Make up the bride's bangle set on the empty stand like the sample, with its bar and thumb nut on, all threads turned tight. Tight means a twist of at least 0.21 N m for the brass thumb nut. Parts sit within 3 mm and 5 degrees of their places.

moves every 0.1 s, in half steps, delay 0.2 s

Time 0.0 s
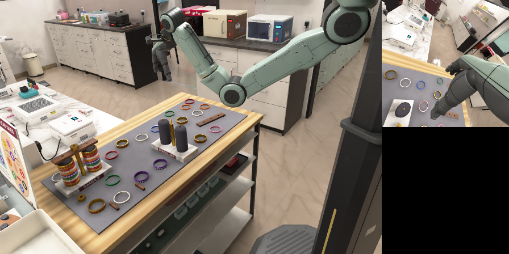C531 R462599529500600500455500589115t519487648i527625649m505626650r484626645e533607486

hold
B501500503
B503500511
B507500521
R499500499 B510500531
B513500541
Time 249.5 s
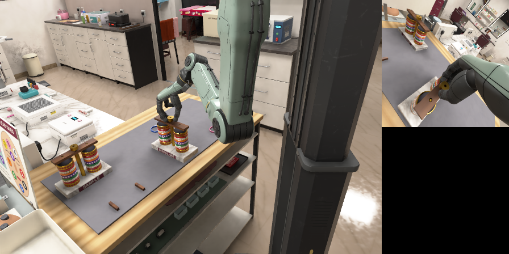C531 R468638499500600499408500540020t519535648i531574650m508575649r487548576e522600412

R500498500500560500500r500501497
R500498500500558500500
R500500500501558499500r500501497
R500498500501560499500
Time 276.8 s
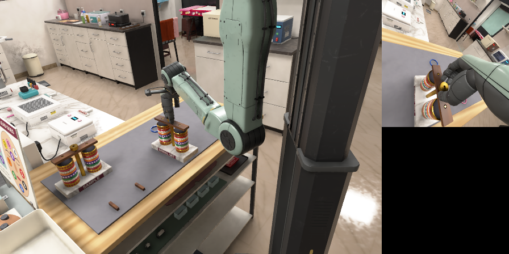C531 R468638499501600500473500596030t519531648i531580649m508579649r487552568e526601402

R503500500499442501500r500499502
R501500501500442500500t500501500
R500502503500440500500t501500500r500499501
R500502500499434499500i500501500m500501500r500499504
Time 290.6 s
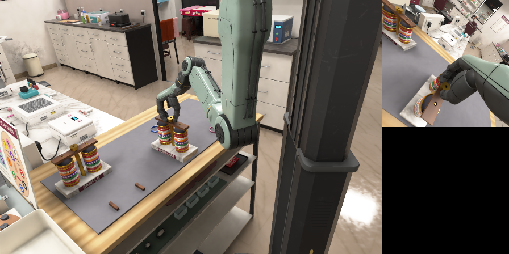C531 R468638498500600499419500558019t514536648i532572650m507577649r487550571e524601408

Rt512518495i496492497m500488495r500501499
Rt512519495r500501499
hold
Rt509515497i497494498m501491497
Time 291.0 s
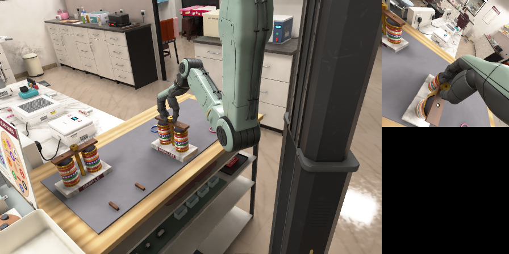C531 R468638498499600499425500566019t515536648i533570650m507577650r487551569e524601405

R502500510504498498500t503505499i499498499m500497499
R503500514506488497500t500499500i500501500m499500500r500499501
R502500513504472498500m500501500
R502500510503460500500t499499500i499502500
R502502507501462499500m500502500
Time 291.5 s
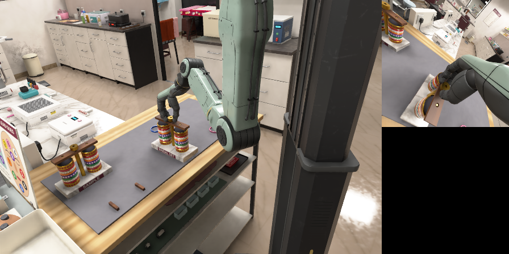C531 R468638499500600500422500563020t515535648i534571650m507577650r487551569e524601406

R502502504501470499500t499498500i499502500m500504500
R500500500500482500500t501496499i499506499m500505500r500499503
Rt504496500i498509499m501503500r500499506
Rt504498500i498509499r500499507
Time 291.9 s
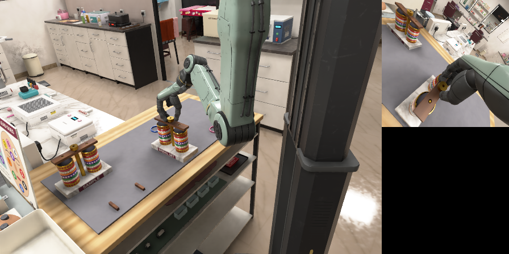C531 R468638500500600502409499541026t514533648i533575650m507580650r487550569e523600412

Rt503500501i499503501m501499500r500499506
Rt502502500i499500501r500499505
R500502497499500499500t501506500i499497500m500495500
R503502494i500494500m500495500
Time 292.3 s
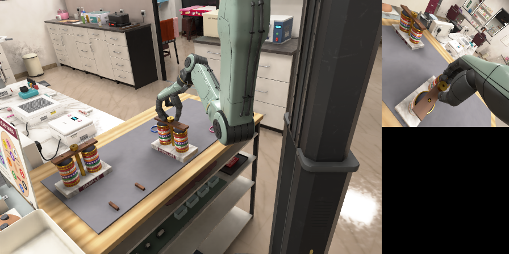C531 R468638500500600501408499538035t518529648i531584649m508583650r487549577e522600413

R501500496497500500500i500495500m500495500
Rt501498500i500496500m500495500
R500500500500502500500i500495500m500495500
Ri500495500m501500500
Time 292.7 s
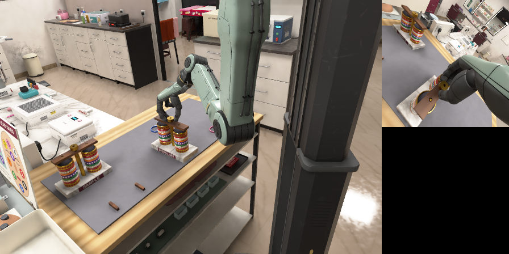C531 R468638499500600500408500538025t519534649i531578650m508577650r487548580e522600412

R500500500500502500500t500505499i500498499m500497499
R501500499500504500500t501518495i498493497m500492496r500500497
R501500499500504500500t503529491i498488495m499486494r500500496
R500500500500506500500t503530490i498485495m499485493
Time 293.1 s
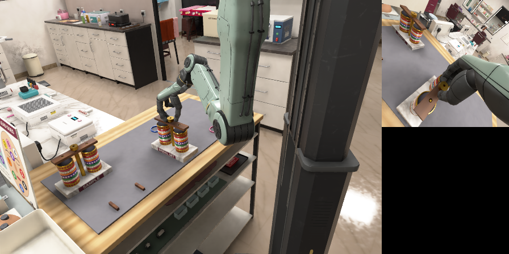C531 R468638499500600500408500539024t520532648i531575650m508576650r487548580e522600412

R500500500500514500500t503529490i498485495m499485493r500500496
R499500499500520500500i497484495
R499502499500522500500r500500497
R500502500500522500500t504529489i497485495r500501497
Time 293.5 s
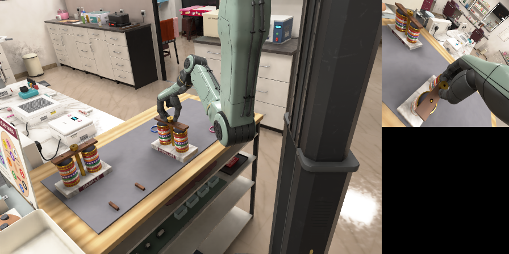C531 R468638499500600500411500545018t519537648i532575649m508573649r487548575e523601411

R500502500500522500500
R500502500501522499500t505529489r500501497
R500502500501522499500
R500502500500524500500r500501497
